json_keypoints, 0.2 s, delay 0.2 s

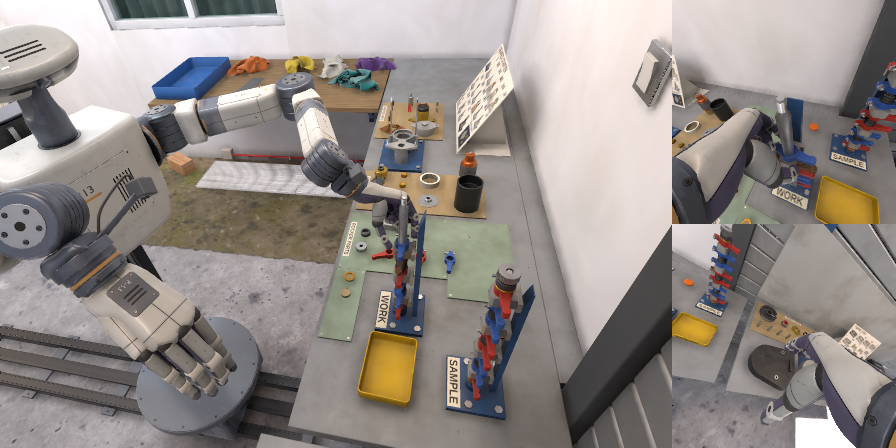R 588 -211 404, 0 0 -100, 100 0 0, 96, tips 15 -12 123, 21 106 124, 4 106 125, -13 107 122, -28 104 102. L 702 219 259, 41 -29 -87, -57 -82 0, 30, tips 15 -16 124, 15 -78 126, 6 -44 74, -10 -40 66, -21 -39 60. Camera 906 -331 833, -41 62 -67, 87 48 -9
{"right": {"points": [588.3, -210.8, 524.4, 530.4, -210.8, 404.3, 646.4, -210.8, 404.4], "thumb": [15.0, -12.0, 123.1], "index": [21.1, 105.6, 124.2], "middle": [4.0, 106.3, 125.3], "ring": [-12.5, 106.7, 121.6], "little": [-28.1, 104.4, 102.2]}, "left": {"points": [653.4, 253.5, 362.5, 688.2, 199.0, 258.5, 716.7, 239.6, 258.5], "thumb": [15.1, -16.2, 124.3], "index": [15.2, -77.8, 125.8], "middle": [5.9, -43.8, 73.8], "ring": [-9.7, -40.1, 66.1], "little": [-21.1, -38.6, 59.8]}}

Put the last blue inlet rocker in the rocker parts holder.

{"right": {"points": [588.6, -210.8, 523.9, 530.6, -210.7, 403.9, 646.6, -210.7, 403.9]}, "left": {"points": [656.0, 252.1, 357.3, 691.5, 198.4, 253.4, 718.8, 237.3, 253.4], "thumb": [15.1, -18.8, 124.3], "index": [15.2, -74.7, 125.8], "middle": [5.8, -43.9, 73.7], "ring": [-9.7, -40.2, 66.1], "little": [-20.8, -38.6, 59.8]}}
